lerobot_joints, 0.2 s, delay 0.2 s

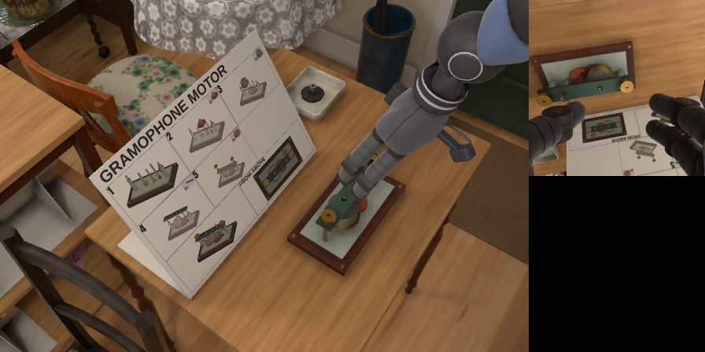R joints 137 28 -101 129 -69 23 110, 574 -4 251, 26 12 -96, 7 99 14, 64, tips 0 -44 177, 15 42 178, -15 43 179. Torso joints 484. Base. Camera 361 431 882, 42 -40 -81, -73 -68 -4
{"j1.pos": 136.7, "j2.pos": 28.4, "j3.pos": -101.0, "j4.pos": 128.9, "j5.pos": -68.7, "j6.pos": 22.7, "j7.pos": 109.5, "grip.pos": 42, "thumb_x.pos": 0.0, "thumb_y.pos": -43.6, "thumb_z.pos": 176.7, "index_x.pos": 15.2, "index_y.pos": 42.3, "index_z.pos": 177.9, "middle_x.pos": -15.2, "middle_y.pos": 42.5, "middle_z.pos": 178.6, "t1.pos": 483.9, "forward.pos": 0.0, "left.pos": 0.0, "turn_left.pos": 0.0}

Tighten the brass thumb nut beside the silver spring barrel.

{"j1.pos": 138.8, "j2.pos": 31.2, "j3.pos": -99.1, "j4.pos": 132.1, "j5.pos": -68.8, "j6.pos": 22.3, "j7.pos": 110.8, "grip.pos": 42, "thumb_x.pos": 0.0, "thumb_y.pos": -43.8, "thumb_z.pos": 176.7, "index_x.pos": 15.2, "index_y.pos": 42.2, "index_z.pos": 177.9, "middle_x.pos": -15.2, "middle_y.pos": 43.6, "middle_z.pos": 178.6, "t1.pos": 484.6, "forward.pos": 0.0, "left.pos": 0.0, "turn_left.pos": 0.0}
